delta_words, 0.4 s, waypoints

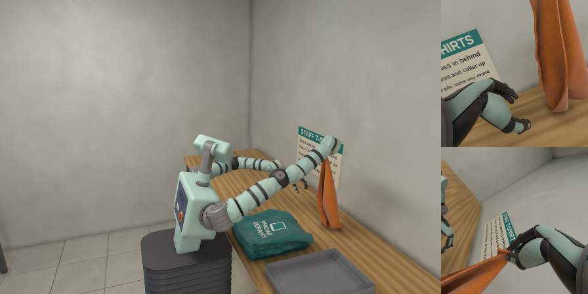R 538 521 1448, 28 86 44, 8 -47 88, 0, tips 14 37 103, 19 48 105, 4 42 102. L 463 773 1564, 36 87 -34, -89 20 -41, 44, tips 13 -11 105, 18 -67 105, 4 -68 106. Base. Camera 960, 0 31 95, 100 1 0

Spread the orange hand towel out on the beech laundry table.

R right 0 tipaway 0t502517492i498487494m500499500 L right 7 near 13 tipnear 8 ccw 11 tipright 3 close 7t500496500i500503500m500503500 B501500500
